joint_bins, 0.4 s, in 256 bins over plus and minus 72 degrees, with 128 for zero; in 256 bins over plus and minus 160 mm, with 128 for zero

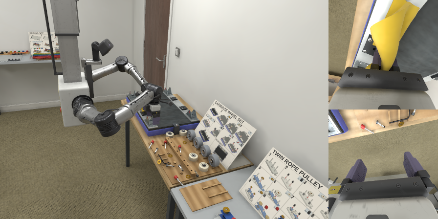R joints 149 74 -130 109 109 -103 31, 406 -448 260, 0 0 -100, 0 -100 0, 94. L joints 112 6 -116 89 114 -69 4, 508 -40 102, 0 0 -100, 94 35 0, 13. Torso joints 182. Base. Camera -21 -1539 932, 37 81 -46, 92 -38 7

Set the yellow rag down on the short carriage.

128 128 128 128 128 128 128 255 129 132 128 115 132 121 112 16 129 128 128 128
